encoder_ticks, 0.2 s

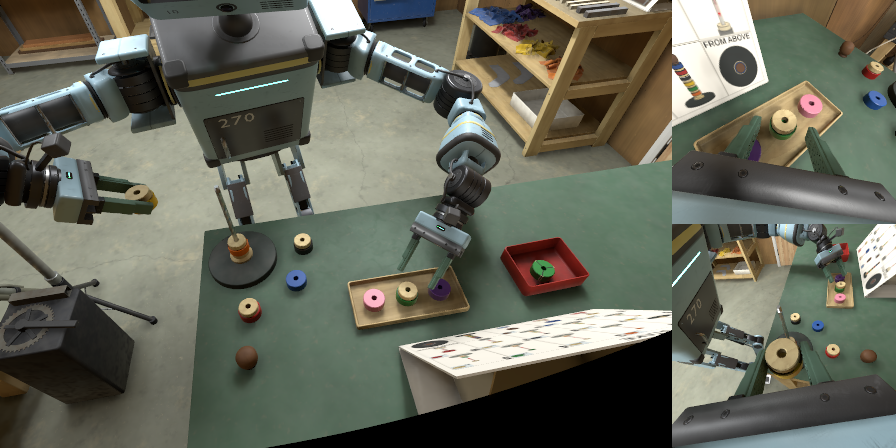R joints 123 70 -78 102 -38 83 -63, 443 -258 275, -14 78 -61, 99 17 0, 44. L joints 97 50 -77 85 -71 41 -43, 643 201 58, 40 -69 -61, -87 -50 0, 62. Torso joints 385. Camera 992 -92 709, -63 21 -75, 36 93 -3
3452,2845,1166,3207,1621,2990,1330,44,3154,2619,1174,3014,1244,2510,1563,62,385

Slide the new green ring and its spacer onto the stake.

3452,2845,1166,3207,1621,2991,1330,28,3134,2574,1168,2973,1232,2487,1550,62,385
